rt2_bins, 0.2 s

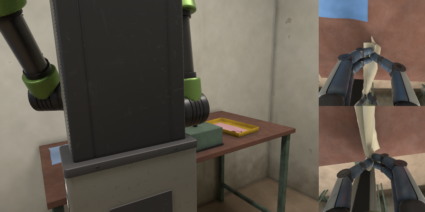R 365 -118 119, 0 -1 -100, 0 -100 1, 0, tips 0 -7 142, 12 8 144, -12 8 145. L 556 -118 119, 0 1 -100, 0 -100 -1, 0, tips 0 5 142, 12 -6 144, -12 -5 144. Base. Camera -542 132 474, 88 -42 -20, -44 -90 -4

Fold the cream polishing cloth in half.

0 128 141 120 128 128 128 255 128 128 128 128 128 128 128 128 128 128 141 120 128 128 128 254 128 128 128 128 128 128 128 128 128 128 128 128
